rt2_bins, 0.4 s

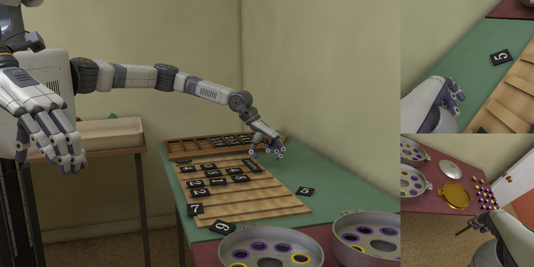R 516 -353 323, 0 0 -100, 100 0 0, 96, tips 15 -12 123, 21 106 124, 4 106 125, -13 107 122, -28 104 102. L 604 497 61, -2 -20 -98, -98 -19 6, 37, tips 15 -11 113, 15 -83 114, 6 -44 74, -10 -40 66, -21 -39 59. Base. Camera 959 -744 488, -42 87 -25, 90 43 -5

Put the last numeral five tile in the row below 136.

0 128 128 128 128 128 128 0 128 128 128 128 128 128 128 128 128 128 128 128 128 128 128 200 77 127 138 123 99 157 128 128 128 128 128 128 128 128 128 128 128 128 128 128 128 128 128 128
